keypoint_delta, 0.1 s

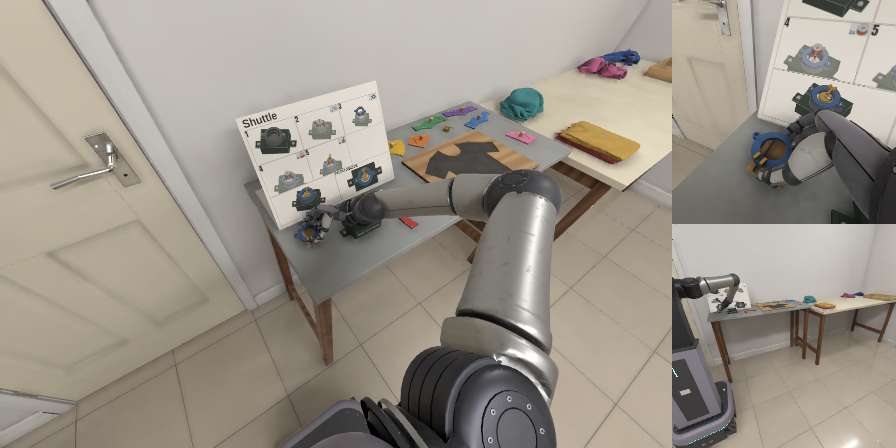R -71 556 447, -60 73 -33, -51 -2 86, 36, tips 12 5 104, 12 72 105, 5 37 62, -8 34 56. Base. Camera 1394, 0 76 65, 100 0 0

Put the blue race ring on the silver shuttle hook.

R500500500491500513508500486t501506500i501495500m500500497r500500497 B500500500
